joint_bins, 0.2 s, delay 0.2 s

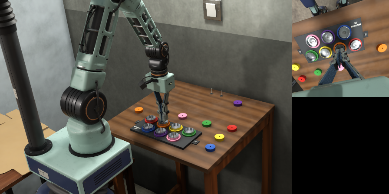R joints 2 25 6 125 -5 31 8, 417 25 47, -1 0 -100, 0 100 0, 1. Torso joints 341. Base. Camera -661 -924 882, 64 61 -46, 65 -76 -11

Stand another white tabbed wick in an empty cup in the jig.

128 128 128 128 128 128 128 26 128 128 128 128
